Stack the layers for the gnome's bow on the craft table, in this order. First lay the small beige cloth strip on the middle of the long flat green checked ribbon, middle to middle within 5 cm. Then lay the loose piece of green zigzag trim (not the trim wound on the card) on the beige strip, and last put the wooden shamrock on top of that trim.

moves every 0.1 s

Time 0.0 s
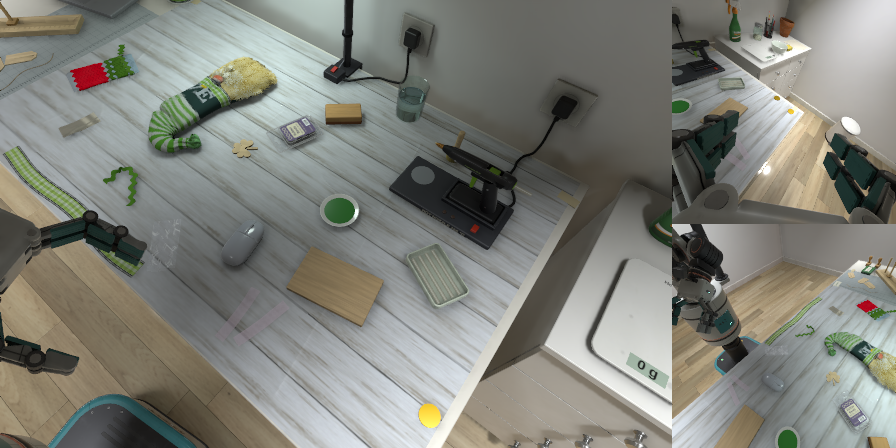C559 R443602285582553477479489403120e353485236

R500499499
R500502499e500503501
R500508499e500509501
R500515499e500516501
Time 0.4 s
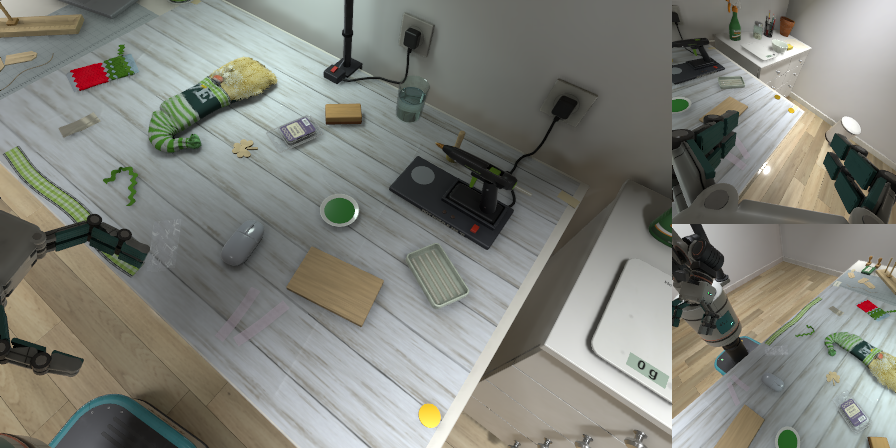C559 R443605285582553477479489403120e354487236

R500522499e502520504
R500525499e504521507
R500520499e501520502
R499518498e499520499
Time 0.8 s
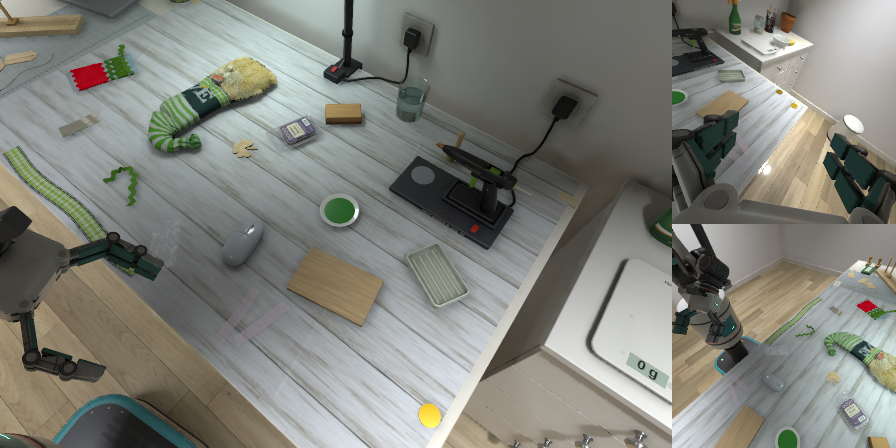C559 R443614285582553477479489403120e355496238

R499518498e499520498
R500517499e499520498
R500513499e495519492
Re496511493
